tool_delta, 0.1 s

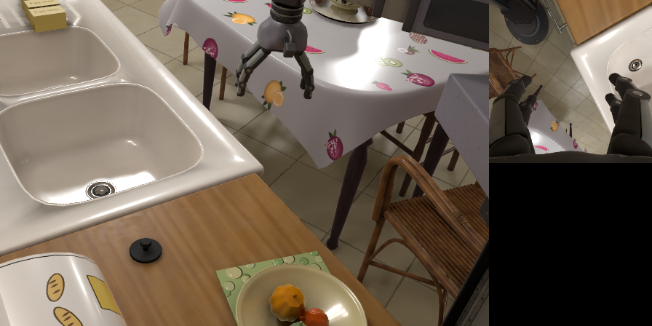R 128 586 1002, 0 100 0, -99 0 -11, 119, tips 18 -68 147, 18 68 147, -18 68 147, -18 -68 147. Camera 1637, 7 62 78, 99 -12 0

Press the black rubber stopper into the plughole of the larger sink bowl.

R534529500500500500484t500509499i500490499m500490499r500511499
